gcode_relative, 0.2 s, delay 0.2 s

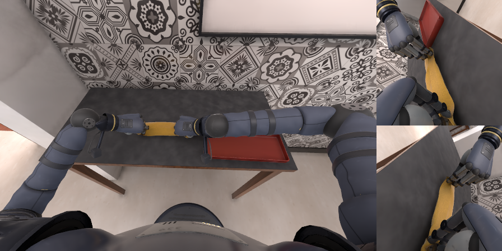R 457 37 40, 47 0 -88, 8 100 4, 0, tips 16 39 125, 24 49 125, 6 46 125, -10 43 56, -22 42 51. L 459 226 40, 47 0 -88, -8 100 -4, 0, tips 15 -40 124, 25 -50 125, 6 -47 125, -10 -43 56, -22 -42 51. Base. Head 3 53. Camera 124 4 543, 60 3 -80, 5 -100 0

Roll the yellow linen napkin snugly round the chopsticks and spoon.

T1 G91 G1 X-0.8 Y0.1 Z-1.0 A0.0 B-0.3 C0.0 S0.0
T1 M100 (thumb) -3.3 -26.7 15.9
T1 M100 (index) 6.1 21.2 9.0
T1 M100 (middle) 2.2 21.2 9.4
T1 M100 (ring) 0.5 -0.5 2.0
T1 M100 (little) -0.1 -0.8 2.8
T2 G91 G1 X-0.9 Y-0.1 Z-1.1 A-0.1 B-0.3 C0.0 S0.0
T2 M100 (thumb) -3.2 26.5 15.8
T2 M100 (index) 5.4 -19.3 8.4
T2 M100 (middle) 1.8 -20.4 9.6
T2 M100 (ring) 0.5 0.8 2.8
T2 M100 (little) -0.1 0.2 1.7
